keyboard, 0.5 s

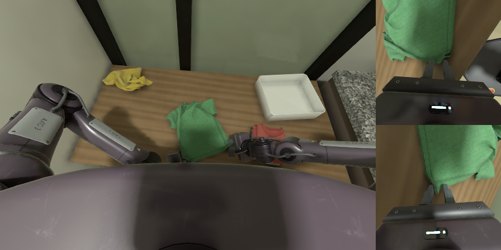R 202 681 228, -27 87 40, -26 -47 85, 25. L -22 680 159, 20 83 52, 26 46 -85, 22. Base. Head 0 64. Camera 722, 0 90 43, 100 0 0

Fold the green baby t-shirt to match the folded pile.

R> d2 r18 s5 L> d1 r18 s5
